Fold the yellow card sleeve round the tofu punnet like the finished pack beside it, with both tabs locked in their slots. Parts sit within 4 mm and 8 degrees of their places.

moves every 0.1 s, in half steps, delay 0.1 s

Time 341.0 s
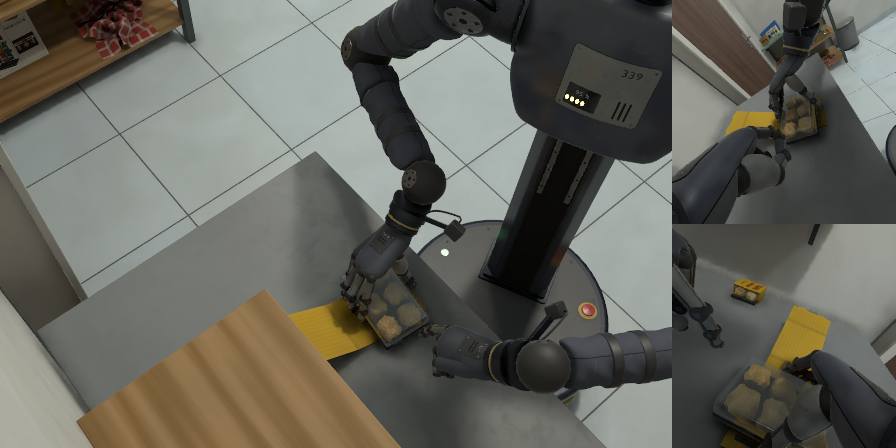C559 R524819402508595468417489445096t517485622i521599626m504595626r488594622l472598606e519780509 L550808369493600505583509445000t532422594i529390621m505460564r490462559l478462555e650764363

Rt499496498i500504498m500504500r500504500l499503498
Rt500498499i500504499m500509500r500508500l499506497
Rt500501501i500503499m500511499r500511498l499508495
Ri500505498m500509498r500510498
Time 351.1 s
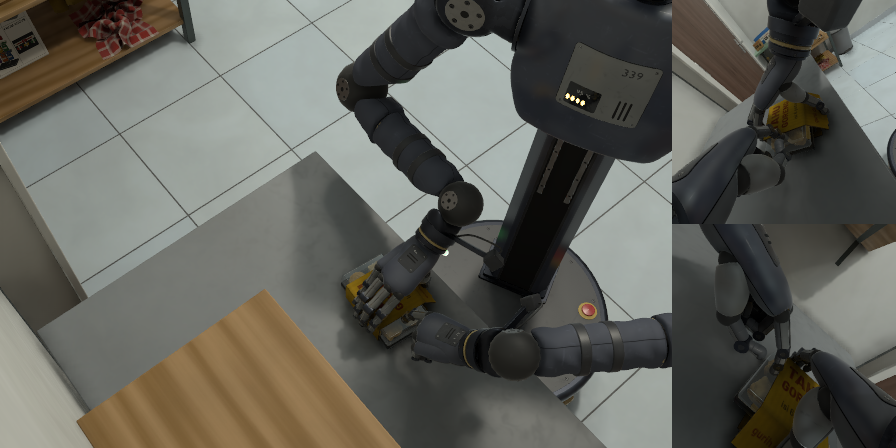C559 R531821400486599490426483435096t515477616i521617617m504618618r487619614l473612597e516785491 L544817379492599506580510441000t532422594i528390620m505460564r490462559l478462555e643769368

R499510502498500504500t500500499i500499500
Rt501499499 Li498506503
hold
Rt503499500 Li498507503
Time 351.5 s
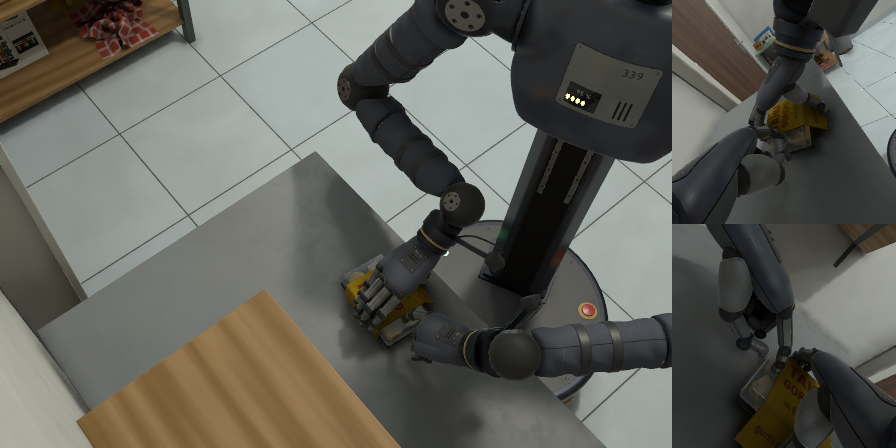C559 R531822400485598489426481435096t513478615i521618616m504618618r487619614l473612597e516785492 L544817379492599506580510441000t532422594i529389621m505460564r490462559l478462555e643769368

Rt503499500 Li498508503
Rt502498500i500501500m500495503r500496503l499496503
R498504499r500495503
R496502495m500495503r500495503
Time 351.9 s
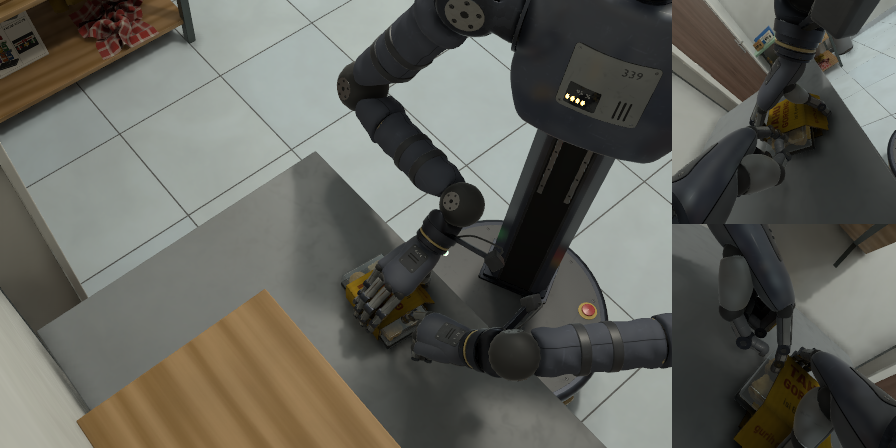C559 R531822400484598489426481435096t515476615i521619616m504616620r487617616l473609599e516785492 L544817379492599506580510441000t532422594i529390621m505460564r490462559l478462555e643769368

R494498494i500499501r500496503l499502499
R494496494499500502500t500504503i500496502m500500499
R494496494t500507503i500495502m500500499
R496496495499500502500t500508503m500499500r500498501l499500500
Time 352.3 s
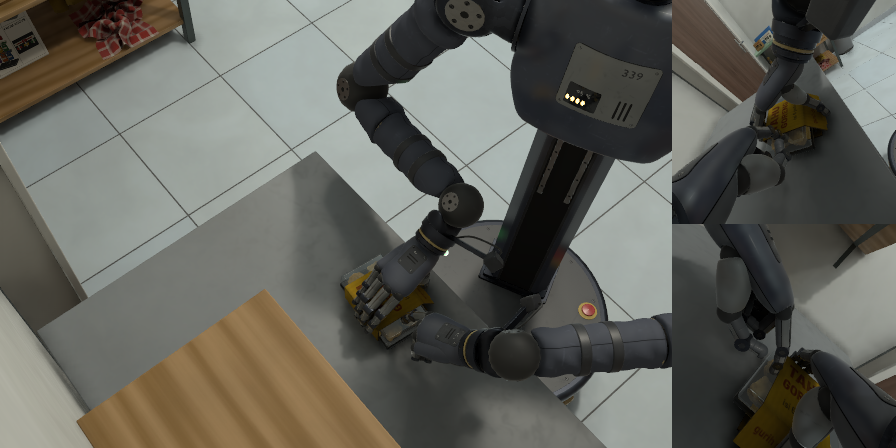C559 R530821399484598489426481435096t515475616i521618617m504613621r487613619l472609599e516785492 L544817379491599506580511441000t532422594i528390621m505460564r490462559l478462555e643769368

R496498498499500502500i500496502r500497501
Rt499504502
Ri500496502m500499501r500498501l500499501
Ri500496502m500498501
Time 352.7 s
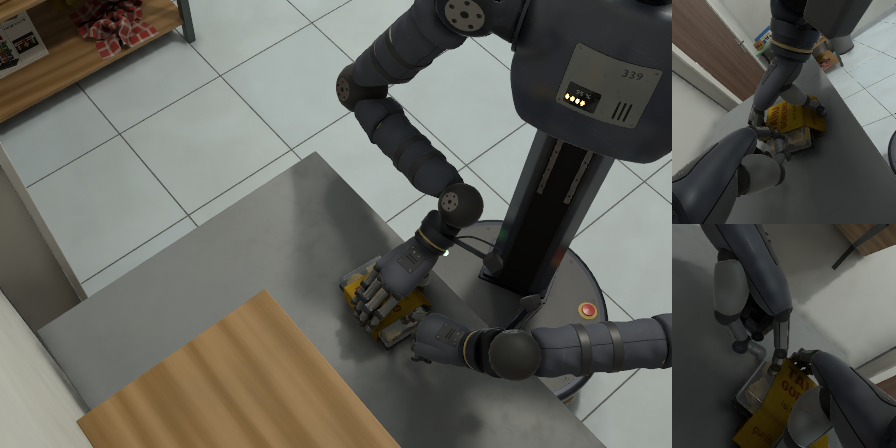C559 R529821399483598489426480435096t516480618i521616618m504612621r488611620l471608600e516785492 L544817379491599506580511441000t532422594i528390621m505460564r490462559l478462555e643769368

Li500507502
Rt498504501i500496502m500498501r500498501l500498501
R498502499r500497501
R498504499i500496502
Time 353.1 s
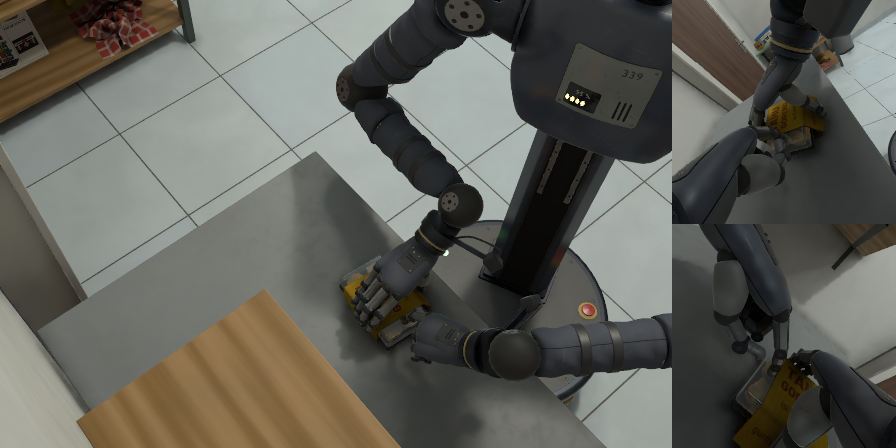C559 R529821399483598489426480435096t515480619i521615618m504611622r488610620l472606601e516785491 L544817378491599506580511441000t532422594i528390621m505460564r490462559l478462555e643769368

Rt499504501m500498501
Rt499505502i500495503
Rt499506502m500498501
Rt499507502i500493503m500497501r500497501l500499501 Li500507503
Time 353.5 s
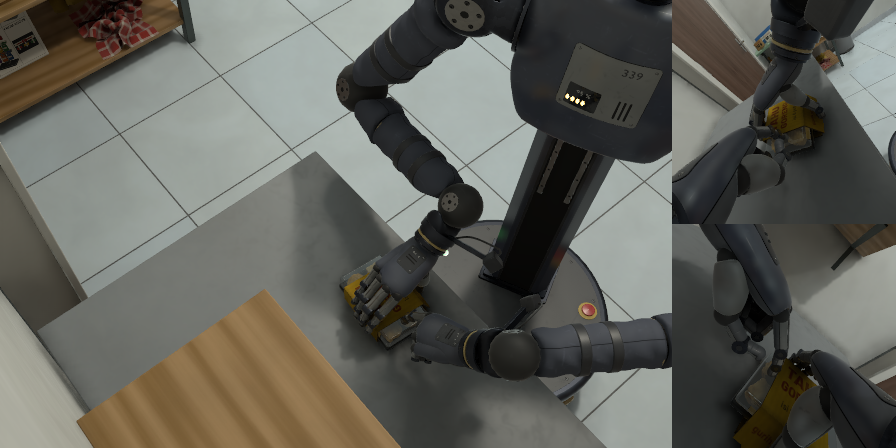C559 R529821399483598489426480435096t515482619i521615619m504610623r488609621l472606601e516785492 L544817378491599506580511441000t532422594i528390621m505460564r490462559l478462555e643769368

Rt499508502i500491503m500496501
R498502499m500496501r500497501l500498501
R498500499r500497501
R496500498t498504501 Li500506502
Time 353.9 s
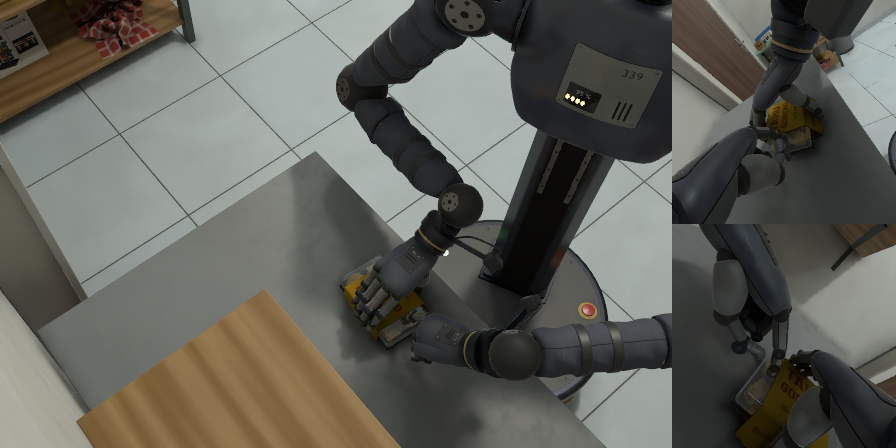C559 R529821399483598488427480435096t515485621i521612620m504608624r488607621l472604602e516785492 L544817378491599506580511441000t532422594i529390622m505460564r490462559l478462555e643769368

R496498498501500498500i500495502r500497501
R496498498
R496498498t499505501m500498501
Li499505502
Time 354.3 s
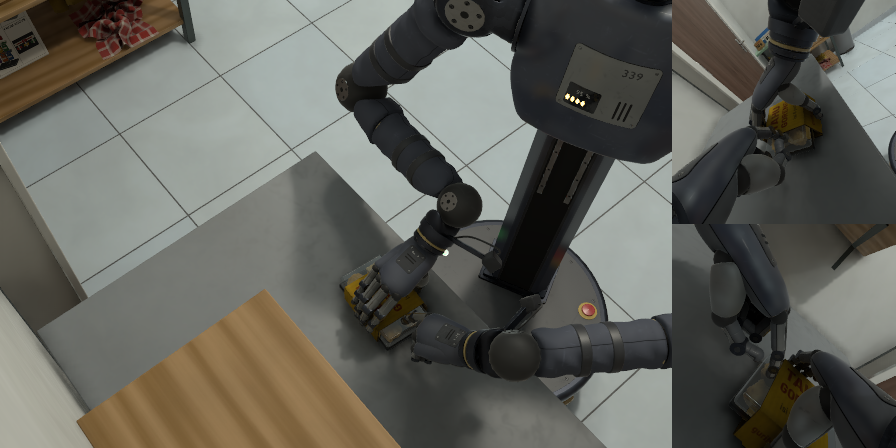C559 R529820399484598489426480435096t515485621i521611620m504607624r488606622l472604602e516784491 L544817378491599506580511441000t532422594i529390622m505460564r490462559l478462555e643769368

Rm500498501
Ri500496502m500498501l500500501 Li499505501
Rt499504501i500495502m500497501l500499501 Li499505501
Rt499506502i500494503m500496501r500498501
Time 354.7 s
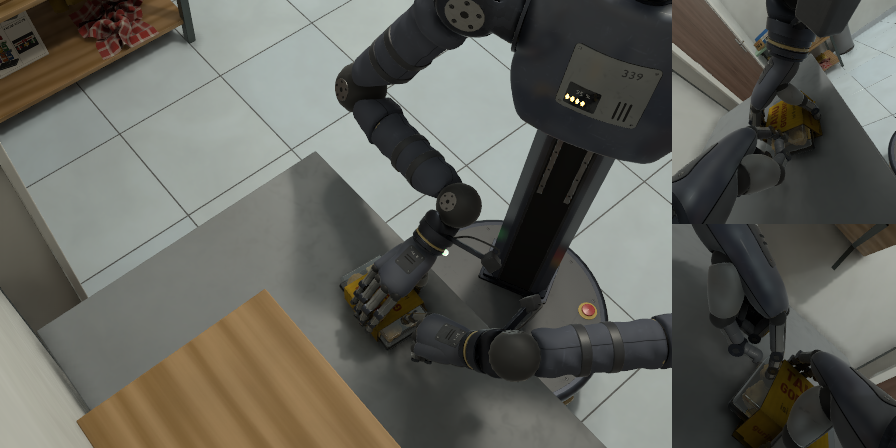C559 R529820399484598489426481435096t515487621i521611621m504606625r488605622l472604602e516784491 L544817378491599506580511441000t532422594i529390621m505460564r490462559l478462555e643769368

Rt499507502i500493503 Li499506502
Rt499508502
Rt499510503i499492503m500496501l500499501
R498504499m500495501
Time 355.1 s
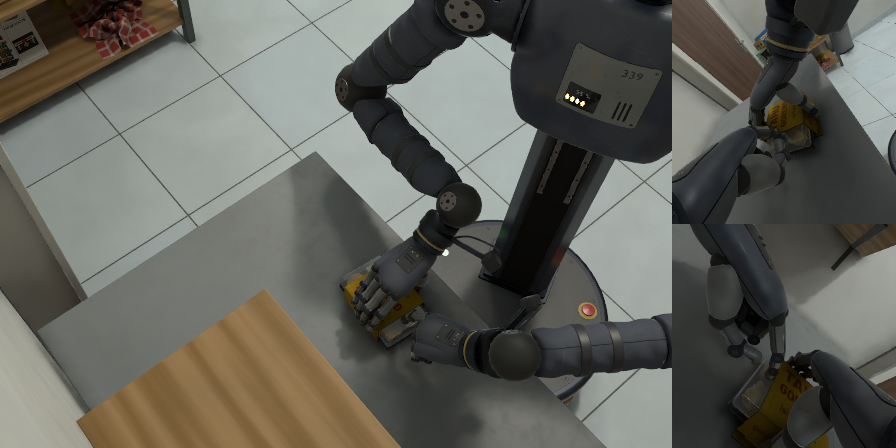C559 R529820399484598489426480435096t515489622i521609622m504604626r488604623l472603603e515784491 L544817378492599506580510441000t532422594i529390621m505460564r490462559l478462555e643769368

Rt500509502i499492503r500501499
hold
R500504500502500501500i500492502 Li500507503
Rt501513504i500486505m500490500r500499500l500496502
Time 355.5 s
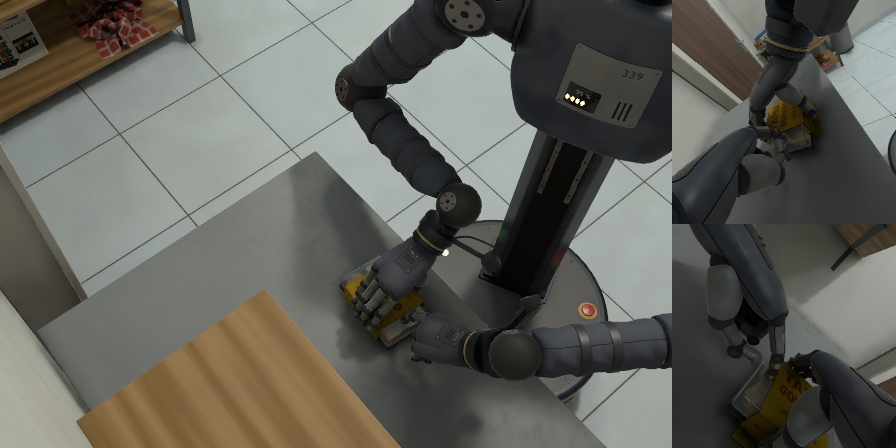C559 R528820398483598488427480435096t514492623i521608623m504603626r488604622l472600604e515784491 L544817378492599506580510441000t532422594i529390621m505460564r490462559l478462555e643769368

R500504500500500500500
hold
Rt501515503i500487504m500491500
Rt501516504
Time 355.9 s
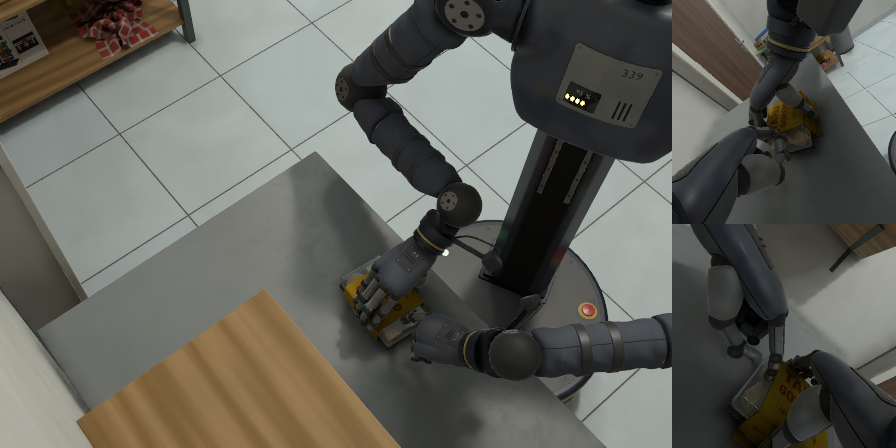C559 R528820398482598488427479435096t514488623i521609623m504602626r488603622l472597606e516784491 L544817378491599506580511441000t532422594i529390622m505460564r490462559l478462555e643769368

hold
hold
R500508500502500501500
R500508500501500503500 Li499506502
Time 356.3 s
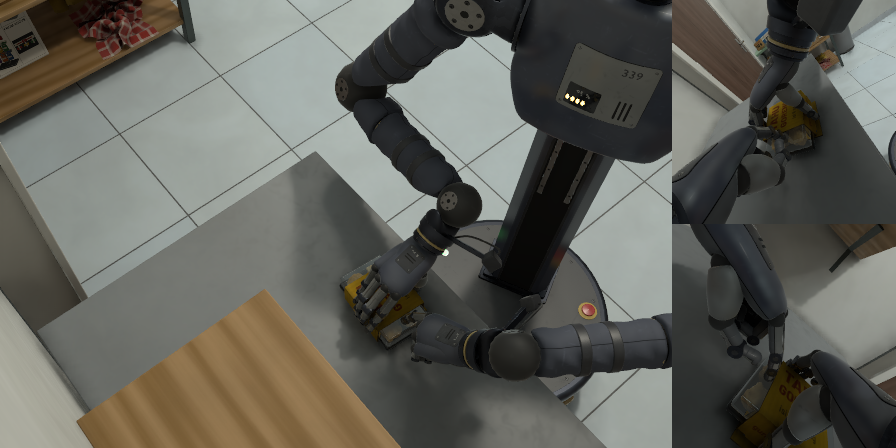C559 R528820398482598487427478435096t514488623i521609623m504602626r488603622l472597606e515784491 L544817378491599506580511441000t532422594i529390622m505460564r490462559l478462555e643769368

R500508500501500503500
R500508500499500502500
R500508500499500502500 Li499506501
hold
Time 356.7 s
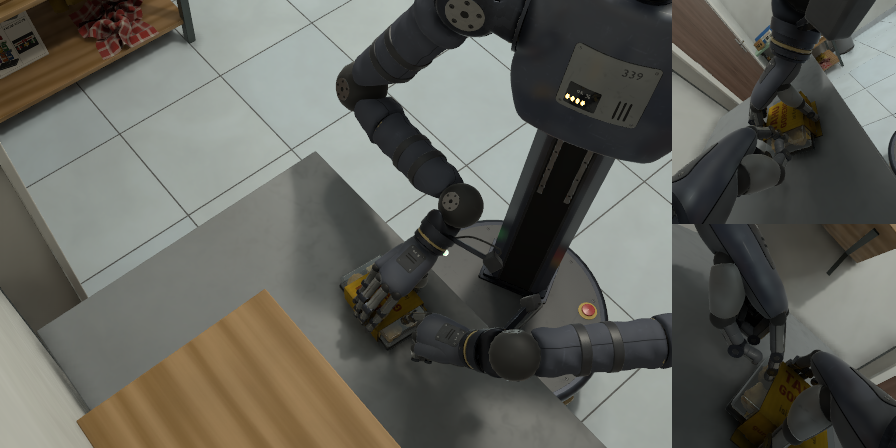C559 R528820398480597486427475436096t515488623i521608623m504602626r488603622l472597606e516784492 L544817378491599506580511441000t532422594i529390622m505460564r490462559l478462555e643769368

hold
R500502500t501514503i499490503m500493500 Li500507502
R500498500500500500500t500506502i500496502m500497500 Li500508503
R498498499t500499500i500501500m500501500r500501500
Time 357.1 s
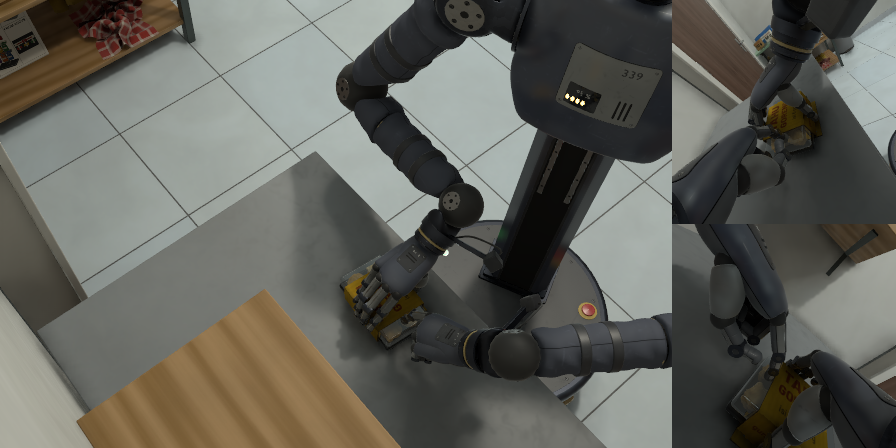C559 R528820398479597486427475436096t515488623i521608623m504602626r488603622l472597606e516785492 L544817378492599506580510441000t532422594i529390621m505460564r490462559l478462555e643769368

R500494500t500498499i500503499m500502500r500502500l500502499 L503506499i499508503
R500478500t500498499i500504498m500504500r500504499l500503499 L503490499
R498460499t499496498i500505497m500504499r500505498l500504498e489494492 L504472497i499507502
R498450499t499490494i500513492m500512493r500509495l500510494e486494488 L509452487
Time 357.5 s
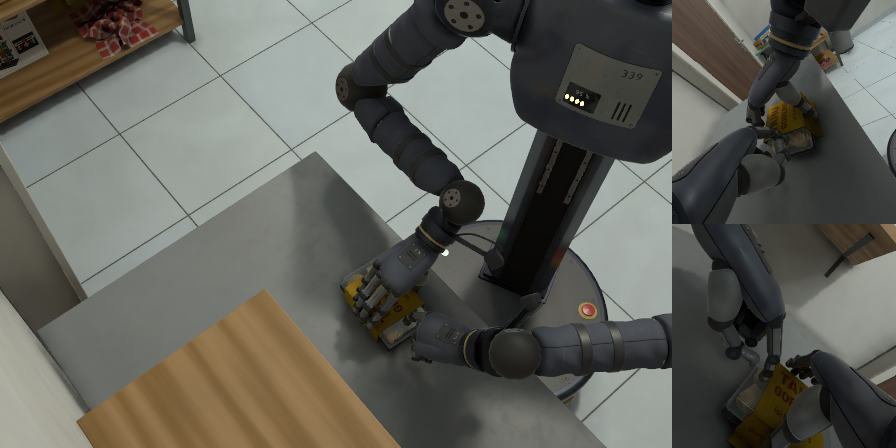C559 R528817398479597485427475436096t515484622i521610623m504605626r488606622l472598606e516785492 L544816378492600506580509441000t532422594i528396623m505460564r490462559l478462555e643769367

R493446501i500509494m500513492r500509495l500514490 L516440475i501495499
R472444505t500494496i500507495r500509494l500512492 L527440458i501493498
R449442511t499498498i501503497l499509493 L535444448
R428446516i501503497 L530458453i500497499
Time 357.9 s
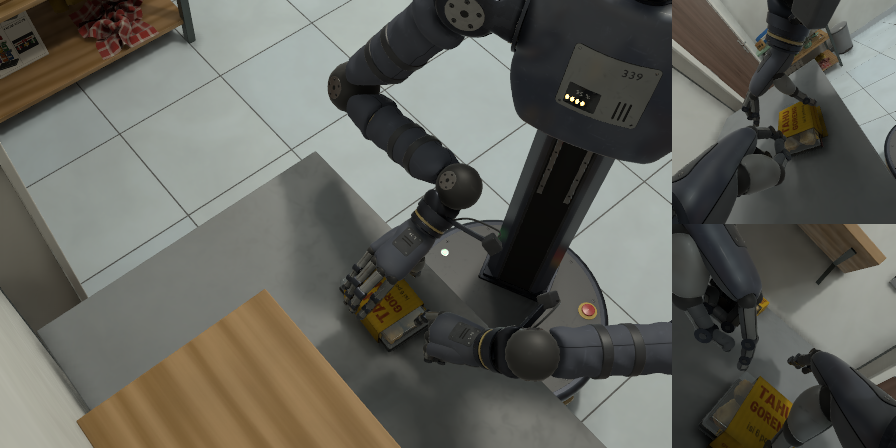C559 R524805399480597485427475436096t515475617i520615620m504618618r488616616l472612596e512783490 L549804372493600505580509441000t532422594i529392622m505460564r490462559l478462555e646764363

R419452515t501500499i501503497r500502499e436444529 L521470466
R432464513i500503497r500501500e446450528 L511486483
R451474510i500503496
R477488506
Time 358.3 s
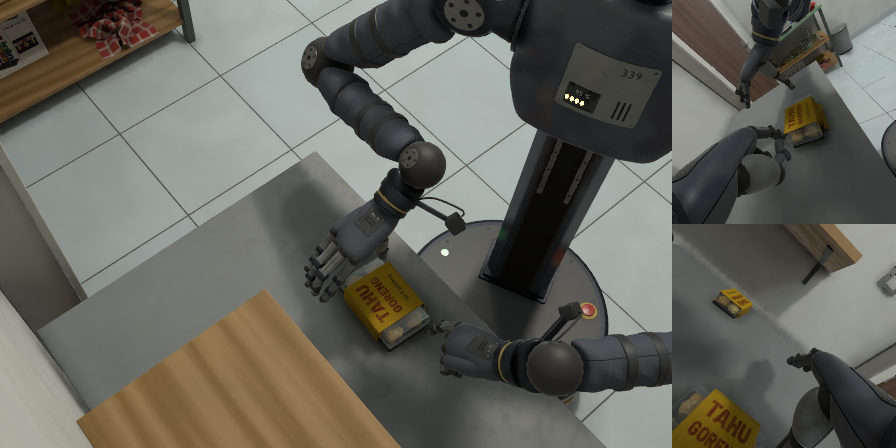C559 R509796402480597485427475436096t515476616i521615620m504618618r488619614l472612596e501772495 L552798366493600505580509441000t532422594i529390621m505460564r490462559l478462555e650760360

Ri500502497
Ri500501499 L500500500
hold
hold
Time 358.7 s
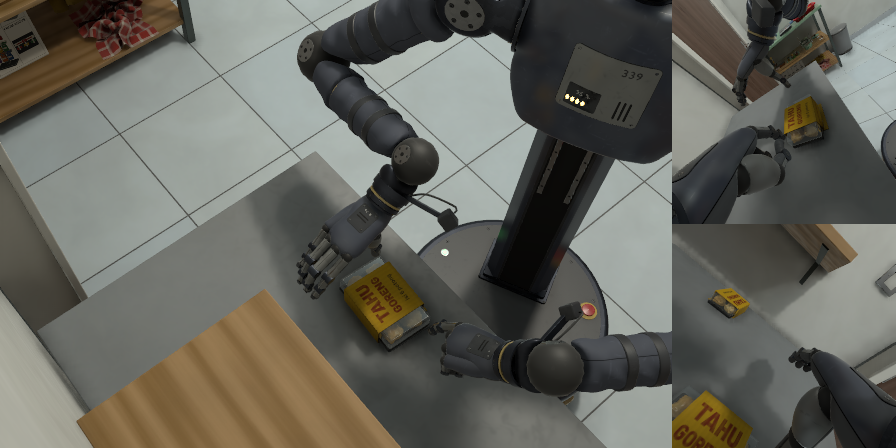C559 R507795402480597486427475436096t515476616i521618617m504618618r488619614l472612596e499770496 L553798366493600505580508441000t532422594i529390621m505460564r490462559l478462555e650760360

hold
hold
hold
hold
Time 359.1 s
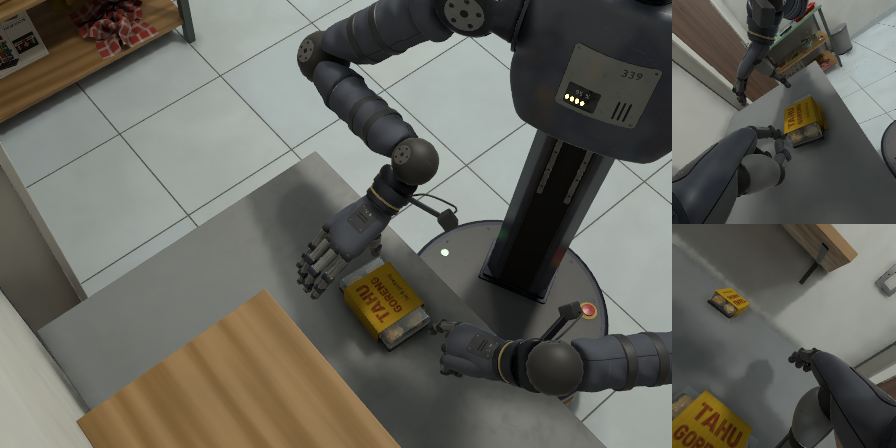C559 R507795402480597486427475436096t515476616i521618617m504618618r488619614l472612596e499770496 L552798366493600505580508441000t532422594i529390621m505460564r490462559l478462555e650760360

hold
hold
hold
hold
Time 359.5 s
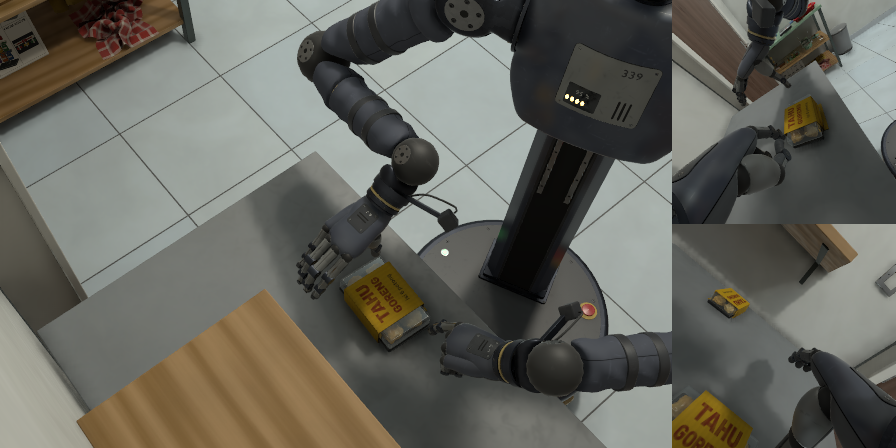C559 R507795402480597486427475436096t515476616i521618617m504618618r488619614l472612596e499770496 L552798366493600505580508441000t532422594i529390621m505460564r490462559l478462555e650760360

done
